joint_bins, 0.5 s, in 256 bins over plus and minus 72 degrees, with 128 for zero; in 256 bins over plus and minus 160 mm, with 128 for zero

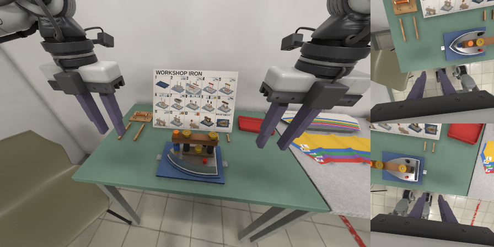R joints 116 43 -85 109 -64 105 -110, 380 -172 222, 1 0 -100, 0 -100 0, 40. L joints 122 54 -92 110 -64 105 -120, 379 238 221, 0 0 -100, 0 -100 0, 40. Torso joints 264. Base. Camera 154 10 444, 77 9 -63, 12 -99 0

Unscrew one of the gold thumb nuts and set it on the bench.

128 128 128 129 128 128 129 79 128 128 128 129 128 128 129 80 128 219 128 127
